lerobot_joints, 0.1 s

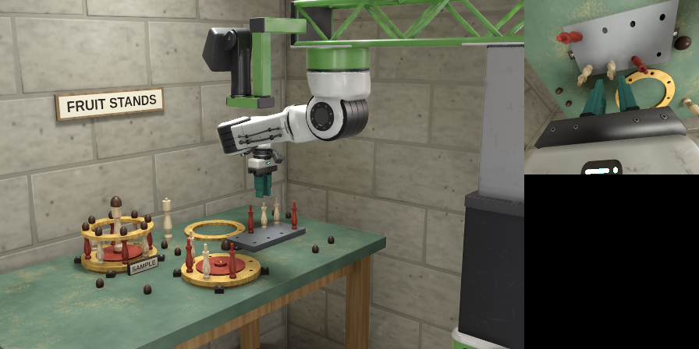R joints -1 76 82 55 -74 -88 -53, 863 -315 145, 0 0 -100, 0 100 0, 25. Torso joints 526. Base. Camera -462 1088 625, 67 -71 -21, -73 -69 -1
{"j1.pos": -0.7, "j2.pos": 75.7, "j3.pos": 82.1, "j4.pos": 55.0, "j5.pos": -73.9, "j6.pos": -88.1, "j7.pos": -53.4, "grip.pos": 27, "t1.pos": 526.3, "forward.pos": 0.0, "left.pos": 0.0, "turn_left.pos": 0.0}

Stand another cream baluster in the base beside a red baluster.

{"j1.pos": -0.7, "j2.pos": 75.4, "j3.pos": 82.2, "j4.pos": 54.9, "j5.pos": -73.7, "j6.pos": -87.8, "j7.pos": -53.4, "grip.pos": 27, "t1.pos": 526.2, "forward.pos": 0.0, "left.pos": 0.0, "turn_left.pos": 0.0}
